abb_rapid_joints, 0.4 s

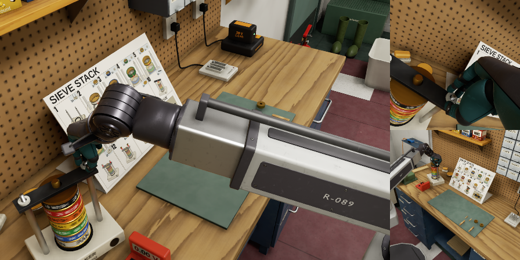R joints -24 101 85 -21 -66 40, 684 230 237, 8 7 -99, 97 -22 6, 14, tips 15 34 122, 23 62 123, 6 63 123, -8 28 64, -17 31 57. Torso joints 700. Base. Camera 166 541 794, 46 -62 -64, -80 -60 0
MoveAbsJ [-23.7,101.0,85.1,-20.9,-65.7,40.5], vmax, fine, tool0;
g_MoveTo 14.0;
Set_thumb [14.6,33.5,121.7];
Set_index [23.4,62.3,122.8];
Set_middle [5.6,62.8,122.7];
Set_ring [-7.8,28.4,64.3];
Set_little [-17.0,31.1,56.5];
Set_torso [699.9];
Set_base [0.0,0.0,0.0];

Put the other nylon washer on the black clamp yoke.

MoveAbsJ [-23.6,100.5,84.3,-20.9,-65.3,40.6], vmax, fine, tool0;
g_MoveTo 0.1;
Set_thumb [16.0,43.5,118.6];
Set_index [22.6,57.6,121.9];
Set_middle [5.6,58.6,121.2];
Set_ring [-8.1,28.5,63.3];
Set_little [-16.5,31.2,57.2];
